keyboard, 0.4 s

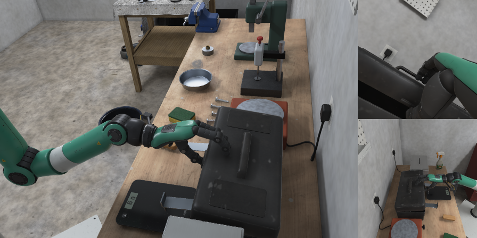R 27 649 620, 69 70 -18, 68 -71 -18, 77, tips 22 9 153, 30 106 155, 6 106 155. Camera 832, -7 64 77, 99 10 0

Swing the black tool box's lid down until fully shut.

> a22 f13 w6 j2 x2
